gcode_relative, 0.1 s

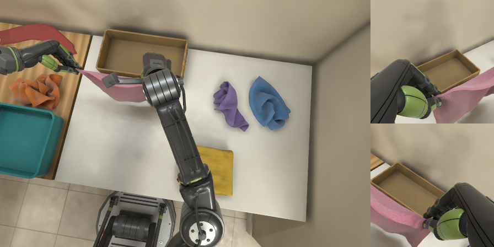R 675 -121 323, -4 26 -97, 99 15 0, 0, tips 17 41 124, 22 55 127, 4 48 124, -13 47 122, -28 49 109. L 677 106 317, -9 -49 -87, -98 18 0, 0, tips 17 -38 125, 22 -51 126, 4 -45 125, -13 -47 122, -27 -49 109. Base. Camera 445 -270 897, 19 3 -98, 15 -99 0

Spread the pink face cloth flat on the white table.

T1 G91 G1 X1.6 Y-0.4 Z-0.6 A-0.2 B-0.5 C0.0 S0.0
T2 G91 G1 X1.3 Y-0.3 Z-0.1 A0.3 B-0.2 C0.0 S0.0
